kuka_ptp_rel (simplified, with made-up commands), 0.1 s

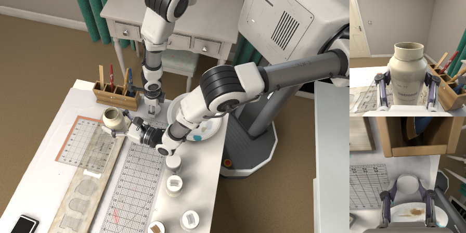R joints 104 -17 97 35 -8 28, 497 -138 19, -1 0 -100, -72 -70 0, 52. L joints 91 -19 71 142 -74 13, 688 -93 181, 57 -82 0, -82 -57 0, 66. Torso joints 737. Camera 717 348 961, -26 -38 -89, -86 52 3

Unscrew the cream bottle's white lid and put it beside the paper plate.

R: PTP_REL {A1 -0.12, A2 0.07, A3 -0.19, A4 -0.69, A5 -0.06, A6 0.63}
R: GRIP(42.1)
L: PTP_REL {A1 -0.04, A2 0.00, A3 -0.12, A4 -0.02, A5 0.09, A6 0.05}
L: GRIP(56.2)
